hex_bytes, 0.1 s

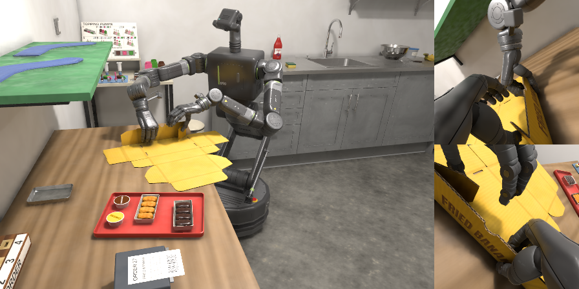R -284 580 1299, -10 99 11, 63 15 -76, 0, tips 15 30 124, 21 44 123, 4 46 123, -12 47 122, -28 49 109. L -174 522 1327, -44 85 -28, 71 52 47, 63, tips 14 -8 124, 21 -85 125, 4 -85 125, -12 -86 122, -28 -88 109. Base. Camera 595, 1 42 91, 100 -2 0

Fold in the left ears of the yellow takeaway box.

7FC803803800800800FFF80080080080080080080080080080080080080080080086B7CE81F7E483E8555FE800800800800800800800800800800800800800800800800800800
